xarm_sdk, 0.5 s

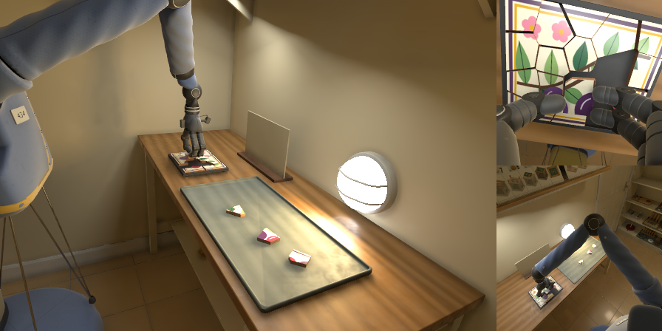R 668 196 53, 0 0 -100, 28 -96 0, 31, tips 0 -28 159, 15 25 160, -15 25 160. Base. Camera 473 -1061 519, 31 87 -37, 95 -31 7
arm.set_servo_cartesian([668.3, 196.0, 52.8, 179.9, 0.1, 16.1])
arm.set_gripper_position(173)
arm.move_thumb(0.0, -28.4, 158.9)
arm.move_index(15.2, 24.9, 160.4)
arm.move_middle(-15.2, 25.3, 160.4)
base.move(0.0, 0.0, 0.0)

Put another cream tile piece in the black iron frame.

arm.set_servo_cartesian([668.1, 200.7, 48.6, 180.1, -0.5, 17.2])
arm.set_gripper_position(91)
arm.move_thumb(0.0, -22.6, 156.6)
arm.move_index(15.2, 20.0, 159.0)
arm.move_middle(-15.2, 22.1, 158.8)
base.move(0.0, 0.1, 0.0)
